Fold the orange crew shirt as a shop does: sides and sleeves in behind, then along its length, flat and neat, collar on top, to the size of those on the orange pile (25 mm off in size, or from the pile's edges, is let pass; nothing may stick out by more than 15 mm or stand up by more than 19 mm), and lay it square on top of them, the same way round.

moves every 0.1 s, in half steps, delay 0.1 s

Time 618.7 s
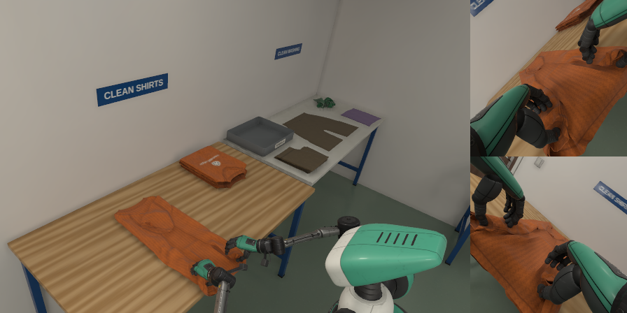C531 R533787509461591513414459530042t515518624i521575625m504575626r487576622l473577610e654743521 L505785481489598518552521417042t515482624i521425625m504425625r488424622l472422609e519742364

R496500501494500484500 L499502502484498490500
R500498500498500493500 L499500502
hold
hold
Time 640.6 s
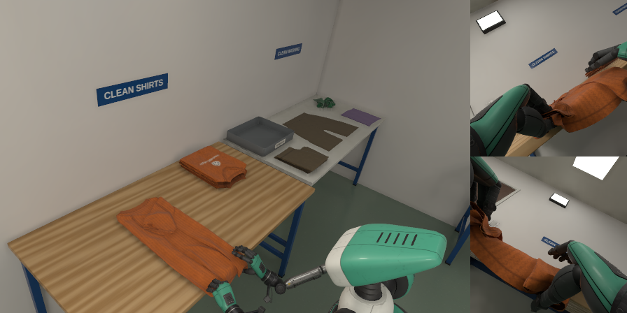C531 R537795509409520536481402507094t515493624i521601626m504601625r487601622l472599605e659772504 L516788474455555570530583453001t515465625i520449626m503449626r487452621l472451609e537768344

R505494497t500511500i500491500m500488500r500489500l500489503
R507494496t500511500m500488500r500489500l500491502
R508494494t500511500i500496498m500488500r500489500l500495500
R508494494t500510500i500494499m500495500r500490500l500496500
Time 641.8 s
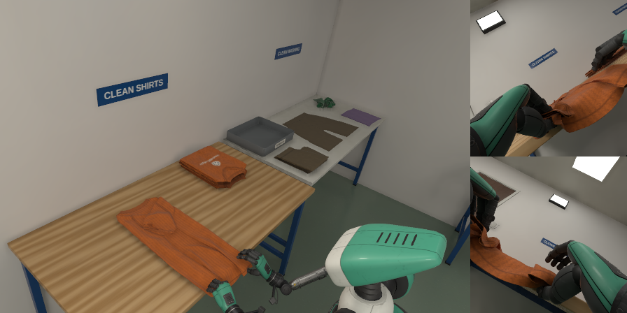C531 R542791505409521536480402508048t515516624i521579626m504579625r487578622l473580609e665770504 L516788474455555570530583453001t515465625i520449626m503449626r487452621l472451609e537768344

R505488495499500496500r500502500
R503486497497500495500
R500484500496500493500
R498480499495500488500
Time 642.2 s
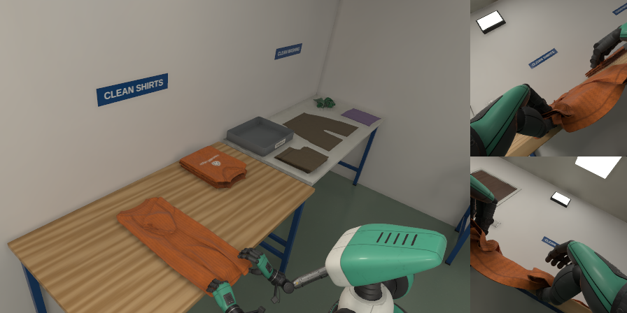C531 R543789504410525535477403509052t515513625i521580626m504580625r487581621l473583609e667769505 L516788474455555570530583453001t515465625i520449626m503449626r487452621l472451609e537768344

R498482501495500486500
R496484501493500486500
R495488503493500486500
R493490504495500486500
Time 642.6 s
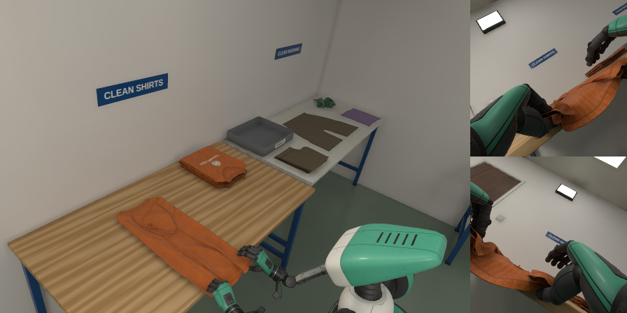C531 R542786504413535534468406513052t515513625i521580626m504581625r487581621l473583609e669767507 L516788474455555570530583453001t515465625i520449626m503449626r487452621l472451609e537768344

R491494504495500486500
R490494506495500488500
hold
hold
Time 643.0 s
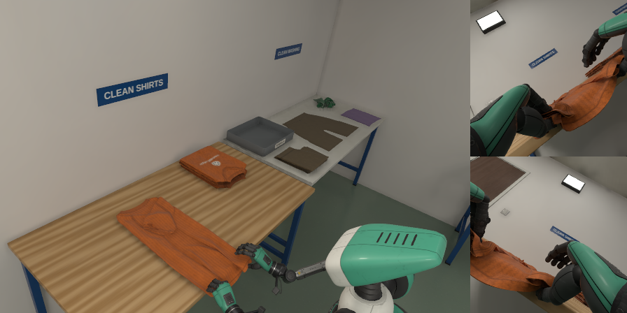C531 R540785505416543533460410516052t515513625i521580626m504581625r487581621l473583609e670765508 L516788474455555570530583453001t515465625i520449626m503449626r487452621l472451609e537768344

hold
R507502496503500503500t500503500i500497500m500497500r500497500l500498500
R513506491504500507500t500504500i500498500m500499500r500493500l500494500
R515508489503500511500t501514498i500493499m500496499l500494500
R515506489505500512500t500503500i500497500m500496500r500498500l500498500
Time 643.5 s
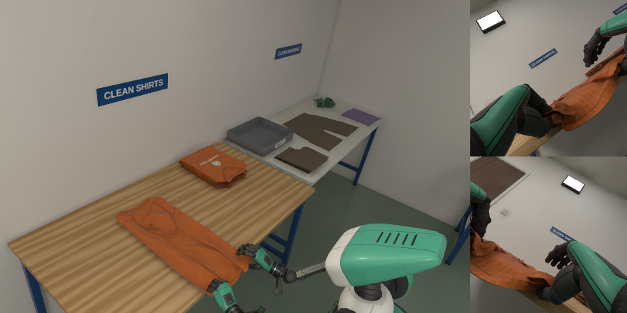C531 R542786505415541534462409515048t515515625i521578626m504579625r487578621l473580609e670765508 L516788474455555570530583453001t515465625i520449626m503449626r487452621l472451609e537768344

R513504491505500512500t500509498i500494499m500496499r500496500l500496500
R510502492505500514500t499496500i500501500m500499500r500501500l500501500
R510502494506500516500l500501500
R510502494508500517500
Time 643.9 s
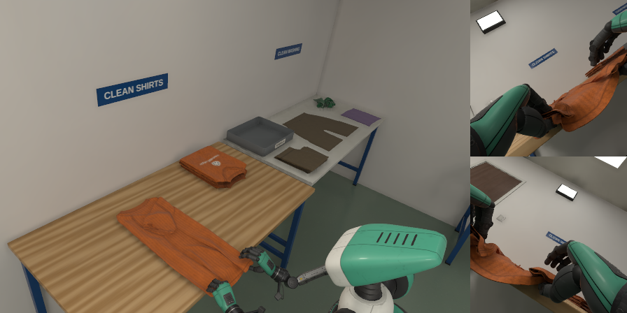C531 R544787503412533535470405512035t515524623i521573625m504575625r487573621l472576609e671767506 L516788474455555570530583453001t515465625i520449626m503449626r487452621l472451609e537768344

R510502494508500517500t500498501
R508502494506500516500
R507502496505500514500
R503500497505500512500
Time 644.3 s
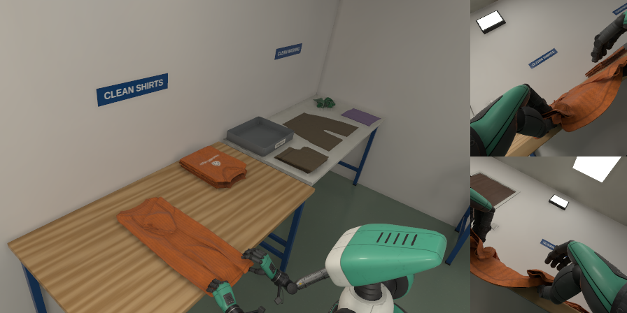C531 R546787502409520536481402507042t515518624i521575625m504575625r487576621l472577609e670769505 L516788474455555570530583453001t515465625i520449626m503449626r487452621l472451609e537768344

R500500500504500509500
R497502503
R494502507501500504500
R492500506
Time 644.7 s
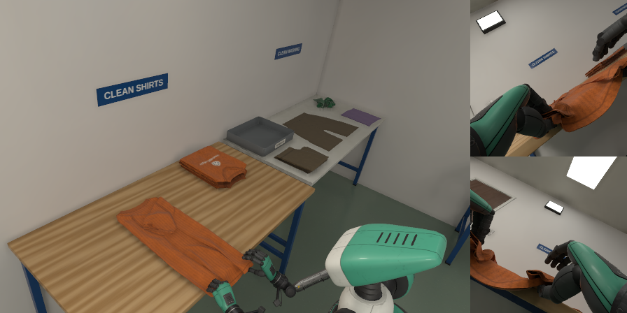C531 R546787502408514536487401505042t515519625i521575625m504575625r487576621l472577609e668770504 L516788474455555570530583453001t515465625i520449626m503449626r487452621l472451609e537768344

R492500506
R494498507
R494498507
R492498506
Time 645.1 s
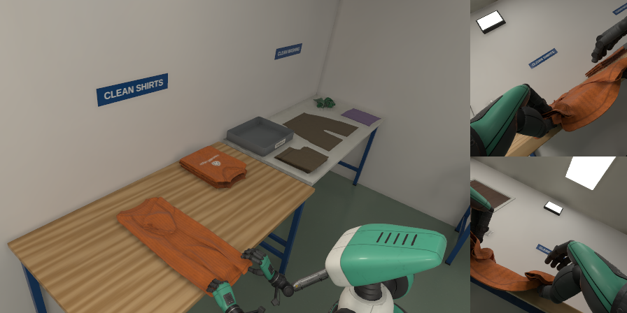C531 R545787503408512536489401505042t515519625i521575625m504575625r487576621l472577609e666771504 L516788474455555570530583453001t515465625i520449626m503449626r487452621l472451609e537768344

R492500506
R492498506
hold
R498498501
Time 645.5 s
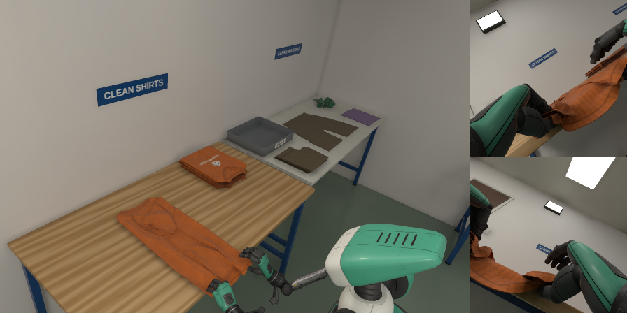C531 R543787504408512536488401505042t515519625i521575625m504575625r487576621l472577609e665771504 L516788474455555570530583453001t515465625i520449626m503449626r487452621l472451609e537768344

hold
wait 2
R500500500499500498500t500506499i500496500m500496500r500495500l500495500
R500502500498500493500
R500504500496500491500t500505500i500496500m500496500r500495500l500495500
